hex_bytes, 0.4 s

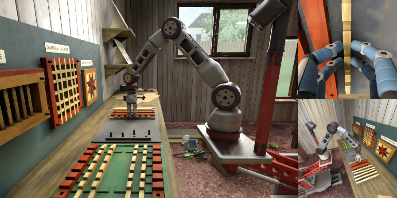R -111 360 1065, 0 100 0, -1 0 -100, 12, tips 18 -14 146, 18 14 146, -18 13 147, -18 -14 147. Camera 1245, 0 23 97, 100 0 0

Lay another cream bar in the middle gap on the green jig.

800800800800800800FFF80084B7DD8007847C58007787BE80088D7BC
